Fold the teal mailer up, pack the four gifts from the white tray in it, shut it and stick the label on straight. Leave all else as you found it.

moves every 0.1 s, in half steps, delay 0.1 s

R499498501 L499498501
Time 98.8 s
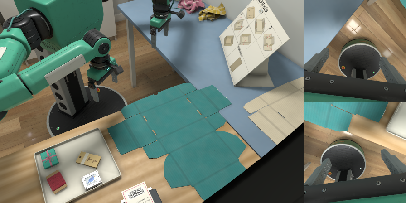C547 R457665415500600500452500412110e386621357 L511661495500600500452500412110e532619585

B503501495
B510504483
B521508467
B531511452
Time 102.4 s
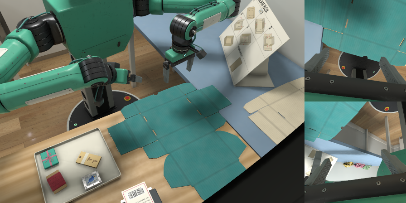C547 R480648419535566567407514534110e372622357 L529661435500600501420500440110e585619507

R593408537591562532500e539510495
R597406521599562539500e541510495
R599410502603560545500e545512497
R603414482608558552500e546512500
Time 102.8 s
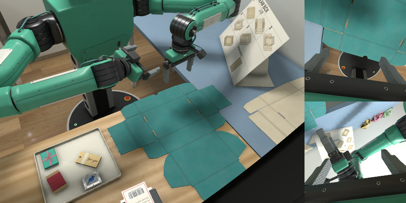C547 R500630425556528578434458563110e380623356 L529661435500600501420500440110e585619507

R604424463614554554500e546512498
R604442448618552556500e546514500 Le500498500
R601458434619552557500e545510501
R597488424620550559500e545516501
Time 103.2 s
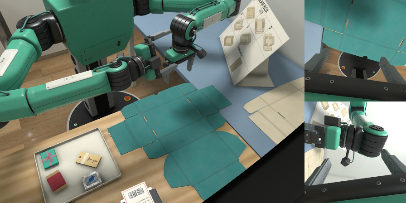C547 R522616417579497561483403518110e390623355 L529661435500600501420500440110e585618507

R591506417623548558500
R581530415624550556500
R571552419621552557500e550508506 Le501502498
R556576428619554557500e551500508 Le501504498
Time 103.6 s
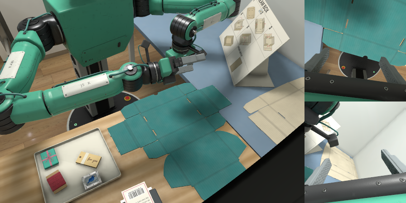C547 R541619399597498524515427434110e400626356 L529661435500600501420500440110e585619507

R539590443609556555500e551496508 Le501506498
R522600457597558554500e550494510 Le501508498
R503600473583558554500e549486512 Le499502497
R484598491571554554500e545482512
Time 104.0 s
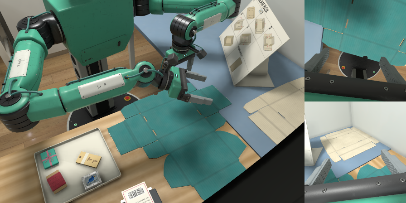C547 R549638388595531494495497400110e410626358 L529661435500600501420500440110e585620507

R470588505558550553500e542478513
R460578513546548552500e542476513
R450568520536544550500e540478514
R443556526530540547500e534482512
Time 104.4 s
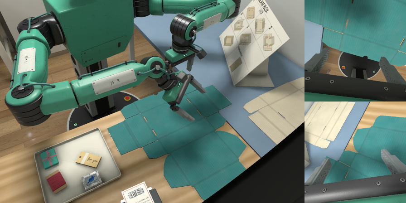C547 R543656389572568483455526415110e418622360 L529661435500600501420500440110e585620507

R438550528524536547500e535482515
R439536526519532543500e531480513
R440530525513528540500
R444518524511524535500
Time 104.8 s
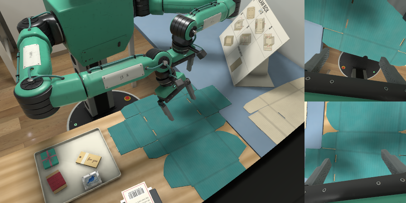C547 R530666394541589481427520434110e425618363 L529661435500600501420500440110e585619507

R449512522508522532500
R455506520504518526500
R463502517501514522500
R471502512502510516500
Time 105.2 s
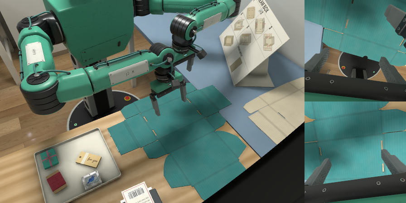C547 R520669399519596482416506447110e429615365 L529661435500600501420500440110e585619507

R480500507502506512500
R488500504501504507500
hold
hold
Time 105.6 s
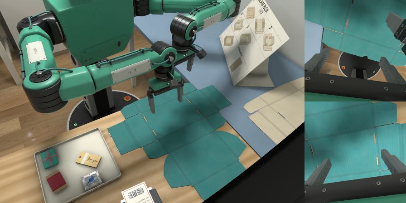C547 R517669400510598482413500451110e430614366 L529661435500600501420500440110e585619507

R497498501
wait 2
R496496500
R495496502
hold
R497498501
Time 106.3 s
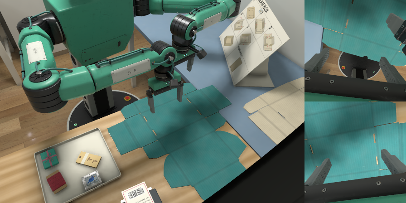C547 R516669400510598482413500451110e430614366 L529661435500600501420500440110e585619507

hold
R498498499500500500490 L497500503500506500460
L496504514500530500460
R498498499 L495506522500554500460
L495508528500564500460
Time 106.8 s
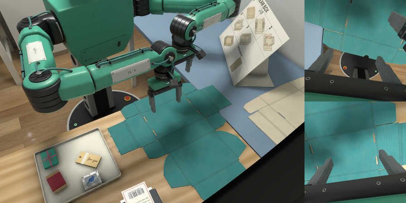C547 R516669400510598482413500451100e430614366 L529662436500600501415500447082e585620508

L493510527500566500460
L493510527500566500460
L493508527500566500476
L494508526498566499500
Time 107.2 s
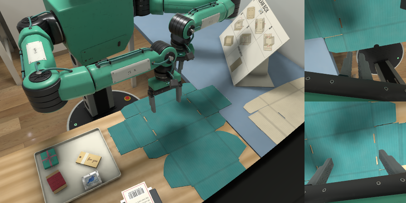C547 R517669400510598482413500451100e430614366 L528664441499600501400499492003e586623512

L493510527501566498500e505504519
L495510528501566498500
L493508527500566500500
L493508527500566500500
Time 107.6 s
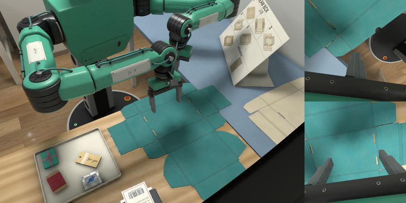C547 R517669400510598482413500451100e430614366 L527666447500600500408500540000e587624516

L494508526500566500500
L493510527500566500500
L494508526500560500500
L496504516501536498500
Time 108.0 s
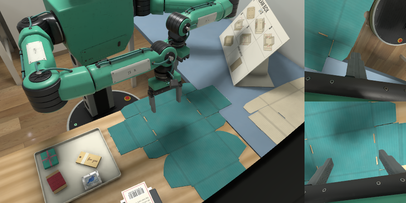C547 R517669400510598482413500451100e430614366 L526669453500600500437500578000e587627521

L498500506501512498500
L497498501500502500500
hold
hold
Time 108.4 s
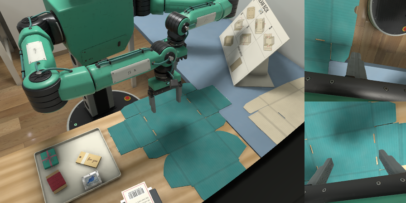C547 R517669400510598482413500451100e430614366 L526669455500600500451500587000e588628522

hold
hold
L496498500
L494498500
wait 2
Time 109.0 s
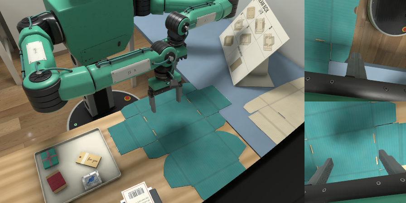C547 R517669400510598482413500451100e430614366 L525669455500600500451500587000e588628522

R495506502 L497502501
R488540508e497516497 L492530508
R481580514e496534494 L488562514
R475600518 L486578518
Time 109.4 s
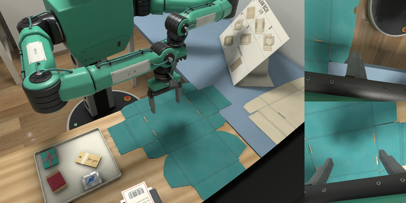C547 R516672400510598482413500451100e430615365 L525672455500600500451500587000e588629522

R476596516 L487574516
R484568513 L489546511e500518506
R493536506 L494516504
R497520501
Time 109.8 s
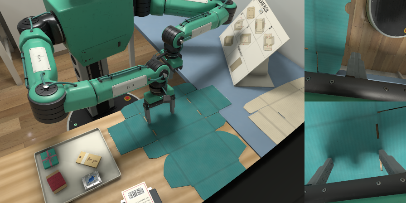C547 R512692404510598482413500451100e430625364 L523686458500600500451500587000e587636524

R496518500
R496518500500502500500
hold
hold
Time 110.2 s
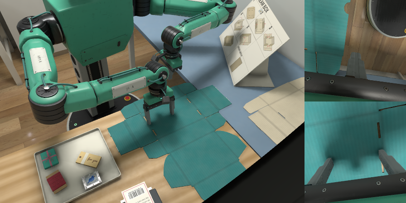C547 R512693404511598481413500451100e430626364 L523686458500600500451500587000e587636524

hold
hold
hold
L499498497
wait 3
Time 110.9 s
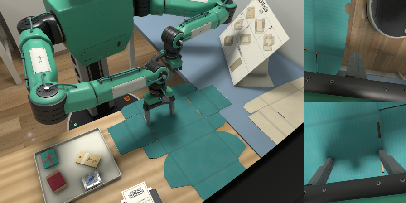C547 R512693404511598481413500451100e430626364 L523686458500600500451500587000e587636524

R496512500
R499506497 L501498498
R513506484 L511504489
R531506467 L522510479
R540506456e515502506 L529516473
R540506456e518502508 L529516471
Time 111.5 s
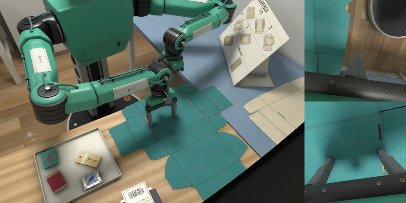C547 R515693401510598482413500451100e431627365 L525687456500600500451500587000e587636524

R542506457e520504509 L529516471
R538506462e518508508 L526514474
R524506473 L516506483
R507506488498500499500 L505502493
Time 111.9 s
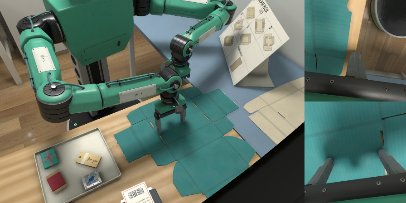C547 R524693393510598483413500451100e434627367 L531691450499600500451499587000e587637524

hold
hold
L494500500500498500500
L492506499500496500500
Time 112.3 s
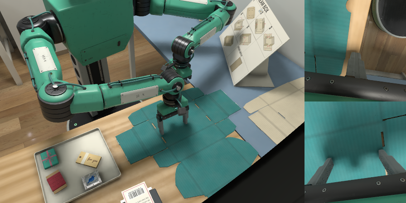C547 R525693392510598482413500451100e435627367 L532691449500600500451500587000e587638524

L492514499
L496520498
L498522499
L500520500
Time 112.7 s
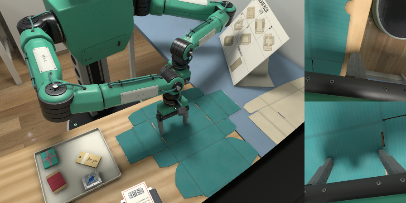C547 R525693392510598482413500451100e435627367 L531694449499600500449500586000e587639523

L497516501
hold
hold
R499516497 L504508491
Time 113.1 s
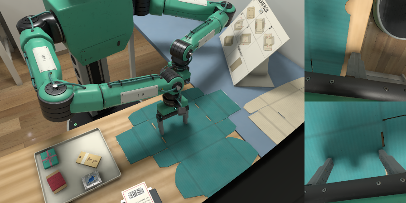C547 R525693392510598482413500451100e435627367 L531695449500600500449500586000e587640523

R499522497 L509502480
R499524497 L513500475
L509498480
L505490489
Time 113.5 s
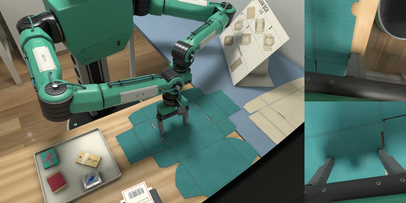C547 R525693392511598482413500451100e435627367 L533695446499600500449499586000e587640521

L504482491
L504474491
L503468488
L504464486498500499500
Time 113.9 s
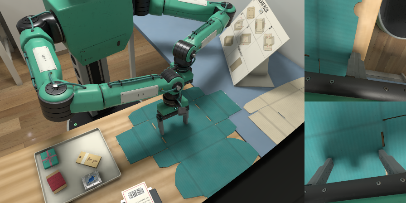C547 R525693391511598482412500452100e435627367 L533692445499600501449499586000e587639520

L507462483
L509462480
L511466474
L512468470
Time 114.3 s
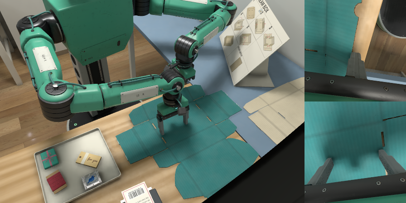C547 R525693391511598481412500452100e435627367 L535686443500600501449499586000e587636519

L515472469
L517480466
L521490461
L523500455
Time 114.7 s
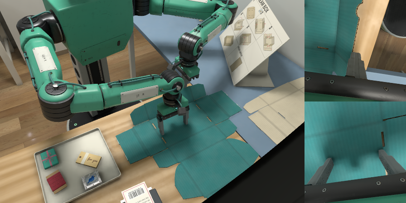C547 R525693391511598481412500452100e435627367 L538680438500600501450499586000e587633515

L526512453
L527522451e494506474
L526532453e494508474
L523520460e495502476
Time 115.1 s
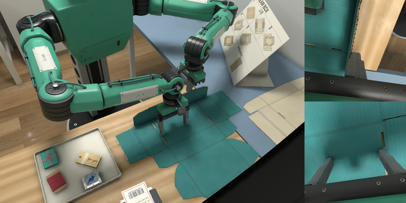C547 R525693391511598481412500452100e435627367 L542680429500600501450499586000e586634510

L518520466
L516522472
L513522479
L507516488
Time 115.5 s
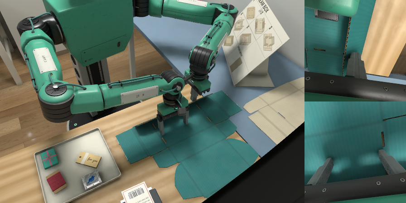C547 R525693391511598482412500452100e435628367 L547684422500600500449500586000e585635506

L501506498
L491488516
L481474535
R496524500 L469474552
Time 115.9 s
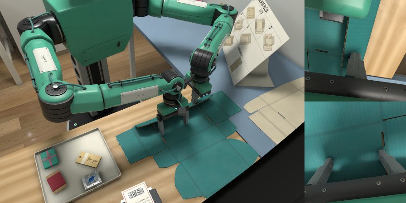C547 R525693391511598481412500452100e435628367 L547685422500600500449500586000e585635506

L467486562498500499500
L482504568492500494500
L504518569483500489500
L526530561478500486500
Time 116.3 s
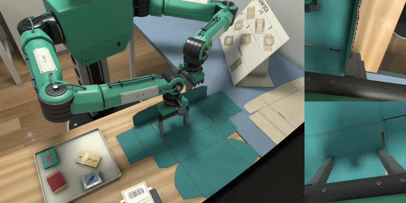C547 R525693391511598481412501452100e435628367 L542682434502600497449504586000e587634516

L541536547478500486500
L545536521486500492500
L543528496e499500528
L539516479e499500502
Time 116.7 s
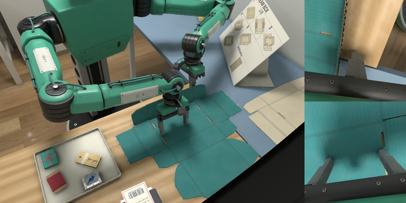C547 R525693391511598481412500452100e435628367 L549689444510598483450520584000e587637534

L535506473e500502494
L528504475498500506500e500502496
L522500473497500512500
L518498467499500519500
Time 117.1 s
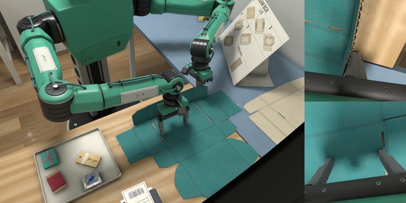C547 R525693391511598481412500452100e435627367 L557692439509598482450520584000e587637534

L513498458499500523500
L503500451501502522500
L492500451507502518500
L480498450514504514500
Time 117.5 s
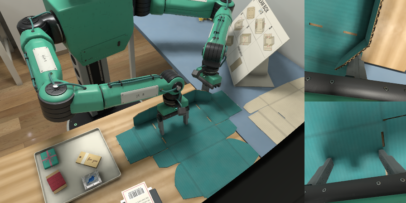C547 R525693391511598481412500452100e435627367 L559692431493598482448512585000e587638530

L470498453517504511500
L462500462517502505500
L455500473517502501500
L448500485513502499500
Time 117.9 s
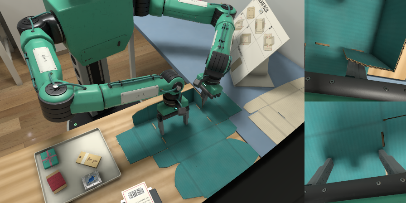C547 R525693391511598481412500452100e435627367 L554691422485599493450498586000e586639515

L442500498511502500500
L444500514507500499500e496492479
L454500522503500497500e499494493
L472498516
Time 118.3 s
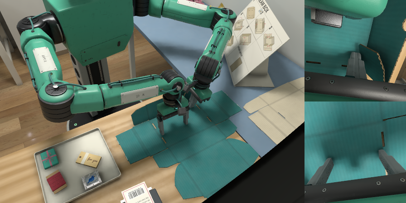C547 R525693391511598482412500452100e435627367 L543692421486599502451491586000e584639507

L489500506
L500502496
L514502488
L542502483495498502500
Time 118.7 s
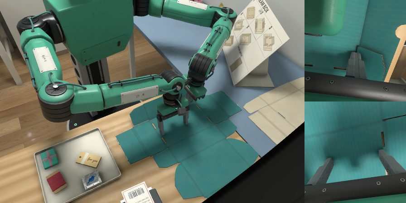C547 R525693391511598481412500452100e435627367 L540691423487599502451492587000e584639507

L567500485490498502500
L578498496485498505500
L572494504482494508500
L556488506491474505500
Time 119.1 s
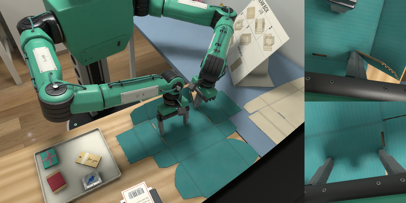C547 R525693391511598481412500452100e435627367 L552691420484599496450496586000e585639512

L540484502504454502540
L533480499511442500540e502484501
L533480499512438498540e502480496
L535482493513438499540e500484489
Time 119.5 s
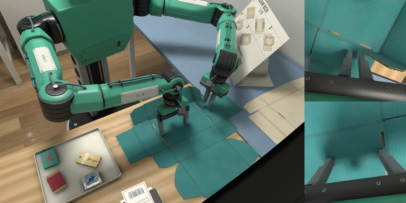C547 R525693391511598481412500452100e435627367 L562688421484598490428495569025e586638518

L532488485513440501528e498492480
L530492476510440502500e496494472
L529498467509440499500
L527504457509440499500
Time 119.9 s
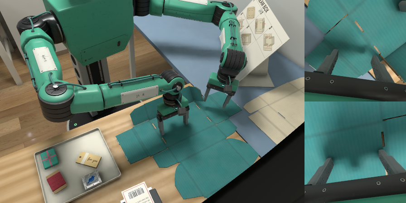C547 R525693391511598481412500452100e435627367 L569686418488599493405490530072e586635514

L528508449506440500500
L528510444506440500500
L528510444506440500500
L528510443509440499500e480494435
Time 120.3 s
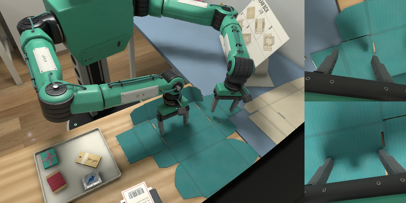C547 R525693391511598481412500452100e435627367 L575687408490599494402489486072e584636504

L527510446507444499500
L517516466504464500500
L506524490
L500526500
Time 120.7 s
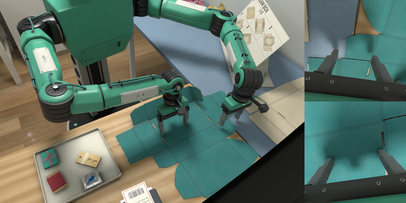C547 R525693391511598482412500452100e435627367 L581690398492600496414491450072e580636493

L498524499
L498516499
hold
L500506500500500500500
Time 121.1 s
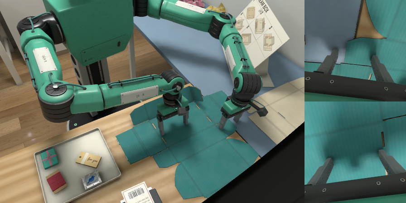C547 R525693391511598481412500452100e435627367 L581694398492600496414491450072e580638493

hold
L496506498
L489502489499502502500
L479500478499506502500
L477500477
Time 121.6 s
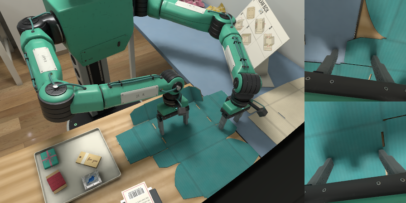C547 R525693391511598481412500452100e435627367 L580694397493600496414492450072e580638492

L480496485
L486484492
L486470492
L479458489
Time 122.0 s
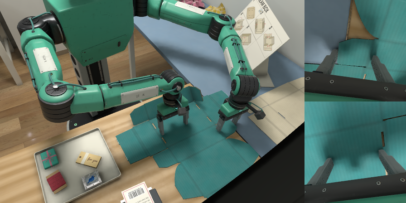C547 R525693391511598481412500452100e435627367 L578693395493600497413492451074e579637490

L477456488
L493480497e500490500
L514514508e504500510
L518536510e504514512
